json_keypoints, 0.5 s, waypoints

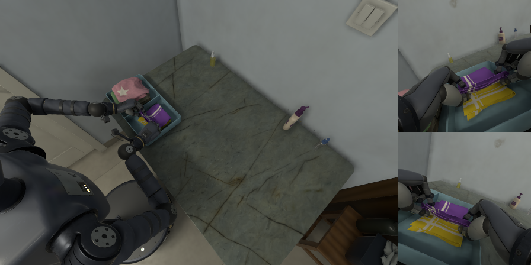R 483 81 50, 47 31 -83, 88 -16 44, 0, tips 16 36 124, 17 54 125, 6 45 67, -10 41 60, -22 40 53. L 503 186 51, 32 -46 -83, -88 17 -44, 0, tips 16 -37 125, 17 -56 126, 6 -44 68, -10 -42 59, -22 -41 52. Base. Camera 298 -391 876, 33 29 -90, 63 -78 -2
{"right": {"points": [427.1, 44.5, 149.3, 474.6, 82.9, 45.6, 492.2, 79.6, 54.3], "thumb": [15.6, 35.6, 124.1], "index": [17.1, 54.5, 125.4], "middle": [6.4, 44.5, 66.9], "ring": [-9.6, 41.4, 59.9], "little": [-21.6, 40.2, 53.0]}, "left": {"points": [464.5, 240.9, 150.0, 494.1, 187.3, 46.3, 511.8, 183.9, 55.0], "thumb": [15.5, -36.5, 124.8], "index": [16.8, -55.5, 125.9], "middle": [6.4, -43.7, 67.5], "ring": [-9.6, -41.8, 59.2], "little": [-22.1, -41.0, 52.3]}, "base": [0.0, 0.0, 0.000]}

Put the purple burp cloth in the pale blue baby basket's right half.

{"right": {"points": [428.5, 45.0, 150.7, 461.6, 85.9, 40.6, 501.1, 78.2, 58.5], "thumb": [15.2, 19.3, 124.3], "index": [14.6, 73.2, 125.8], "middle": [6.4, 43.6, 74.5], "ring": [-9.6, 41.0, 65.0], "little": [-20.9, 39.3, 58.0]}, "left": {"points": [466.5, 240.8, 150.2, 481.2, 190.0, 40.2, 520.6, 182.5, 57.7], "thumb": [15.3, -19.7, 123.7], "index": [15.0, -74.2, 124.9], "middle": [6.4, -43.7, 74.3], "ring": [-9.6, -41.0, 64.3], "little": [-21.4, -39.8, 57.7]}}
